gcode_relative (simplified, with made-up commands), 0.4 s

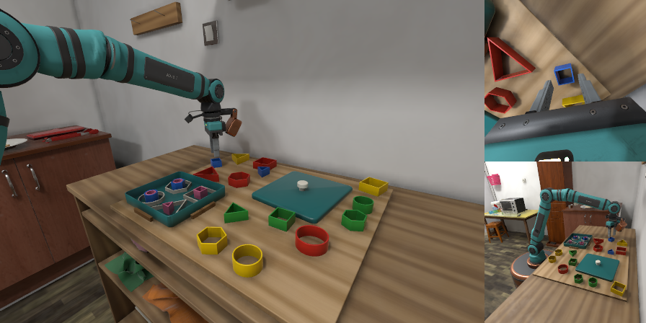R 833 156 70, 0 0 -100, 45 89 0, 49. Base. Camera 304 -543 340, 65 68 -34, 71 -70 -5

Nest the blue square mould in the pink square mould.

G91 G1 X-0.6 Y-0.6 Z-17.5
